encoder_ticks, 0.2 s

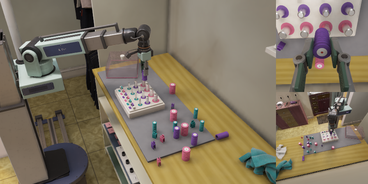R joints 30 101 83 83 0 -101 -30, 581 -308 1054, 0 0 -100, 0 100 0, 27. Torso joints 668. Base. Camera 71 -1564 1854, 29 77 -57, 93 -37 -3
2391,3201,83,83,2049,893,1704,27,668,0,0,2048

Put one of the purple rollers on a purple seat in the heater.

2388,3201,81,81,2049,894,1707,20,668,0,0,2048
